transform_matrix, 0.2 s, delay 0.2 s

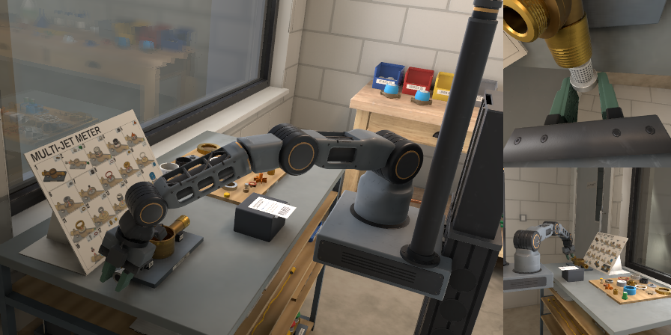R 522 520 45, 26 18 -95, -96 -3 -27, 29. Base. Camera -28 1240 694, 32 -86 -38, -92 -39 10
matrix: 0.078 -0.961 0.264 0.522 -0.983 -0.029 0.182 0.520 -0.167 -0.273 -0.947 0.045; gripper: 0.029
base: 0.000 0.000 0.000

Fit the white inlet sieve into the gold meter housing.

matrix: 0.078 -0.961 0.264 0.521 -0.983 -0.030 0.183 0.519 -0.168 -0.274 -0.947 0.044; gripper: 0.020
